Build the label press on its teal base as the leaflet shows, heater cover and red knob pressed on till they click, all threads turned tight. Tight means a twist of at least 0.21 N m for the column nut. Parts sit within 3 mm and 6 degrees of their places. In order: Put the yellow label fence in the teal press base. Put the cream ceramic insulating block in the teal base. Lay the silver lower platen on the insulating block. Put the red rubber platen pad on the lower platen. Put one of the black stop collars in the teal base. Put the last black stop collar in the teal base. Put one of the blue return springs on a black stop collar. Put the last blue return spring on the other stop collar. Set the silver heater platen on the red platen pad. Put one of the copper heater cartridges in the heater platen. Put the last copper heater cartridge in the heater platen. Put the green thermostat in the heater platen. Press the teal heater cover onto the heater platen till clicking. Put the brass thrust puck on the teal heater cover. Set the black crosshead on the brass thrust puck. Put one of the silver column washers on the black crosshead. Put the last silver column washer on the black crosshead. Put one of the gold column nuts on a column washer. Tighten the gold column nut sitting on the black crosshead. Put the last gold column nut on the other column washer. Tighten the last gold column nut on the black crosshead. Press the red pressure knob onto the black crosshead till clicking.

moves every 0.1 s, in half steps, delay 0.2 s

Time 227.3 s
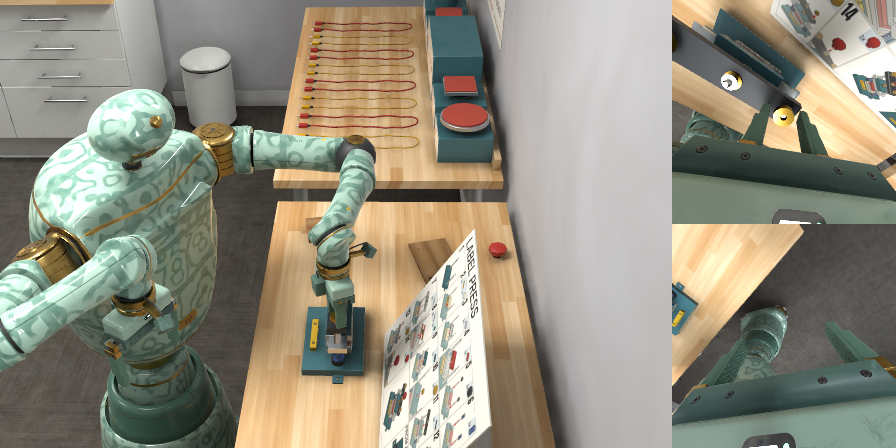C537 R411752488499600500445500416110e350721458 L490798556502600500543499410038e502742628

L500500503500392500500
L500498500500392500500
L500498500499392501500
L499498501499392501500
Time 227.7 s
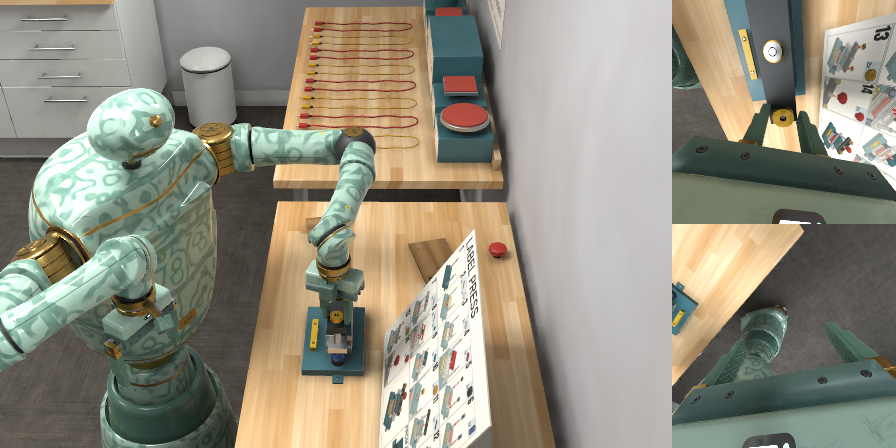C537 R411752488499600500445500416110e350721458 L490798556502600500596498471038e502736628

L499498501500390500500
L499498501499392499500
L499498501497392500500
L499498501499392501500
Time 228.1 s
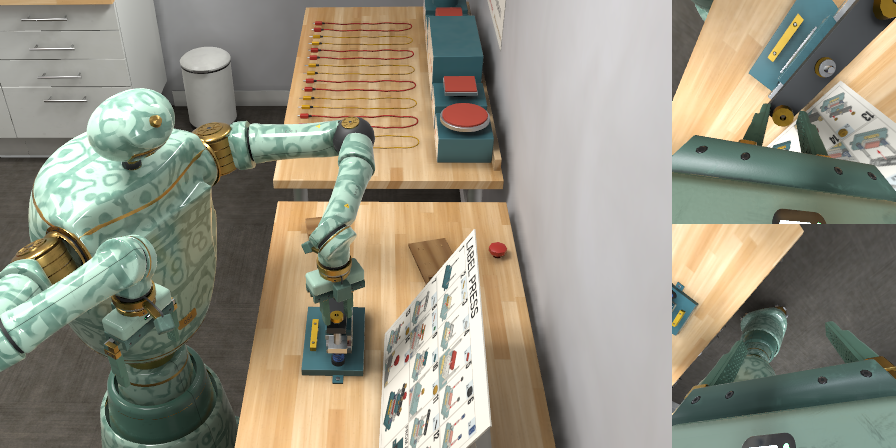C537 R411752488499600500445500416110e350721458 L490798556501600501586499551038e501729627

L499498501499392501500
L499498499500392500500
L497500500500400500500
L500498500499438499500
